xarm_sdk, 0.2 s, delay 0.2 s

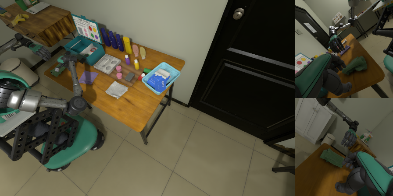R 440 24 792, 4 34 -94, 8 94 34, 55, tips 15 11 124, 21 82 125, 4 82 125, -12 82 122, -27 85 109. L 434 257 790, 0 -41 -91, -1 91 -41, 46, tips 15 -17 124, 21 -77 125, 4 -77 125, -13 -77 121, -27 -79 110. Base. Camera 108 -939 1528, 42 30 -86, 48 -88 -7
right.set_servo_cartesian([440.2, 24.1, 791.9, 159.9, 0.4, 174.7])
right.set_gripper_position(490)
right.move_thumb(15.2, 11.5, 124.3)
right.move_index(20.9, 81.5, 125.3)
right.move_middle(3.9, 82.1, 125.5)
right.move_ring(-12.5, 82.1, 121.8)
right.move_little(-27.3, 84.5, 109.4)
left.set_servo_cartesian([434.4, 257.4, 789.8, -156.0, 0.0, -179.6])
left.set_gripper_position(403)
left.move_thumb(15.0, -16.7, 124.3)
left.move_index(21.1, -77.3, 125.1)
left.move_middle(4.1, -77.0, 125.4)
left.move_ring(-12.6, -77.3, 121.5)
left.move_little(-27.4, -79.0, 109.5)
base.move(0.0, 0.0, 0.0)

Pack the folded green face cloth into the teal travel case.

right.set_servo_cartesian([440.5, 23.6, 791.8, 159.9, 0.4, 174.7])
right.set_gripper_position(492)
right.move_thumb(15.4, 10.9, 124.2)
right.move_index(20.9, 81.2, 125.4)
right.move_ring(-12.5, 82.3, 121.8)
right.move_little(-27.3, 84.2, 109.1)
left.set_servo_cartesian([434.3, 257.1, 790.1, -156.0, 0.0, -179.7])
left.move_thumb(15.0, -17.0, 124.8)
left.move_index(21.2, -77.1, 125.0)
left.move_middle(4.1, -77.2, 125.5)
left.move_ring(-12.8, -77.1, 121.5)
left.move_little(-27.4, -79.2, 109.5)
base.move(6.9, 71.1, 0.2)
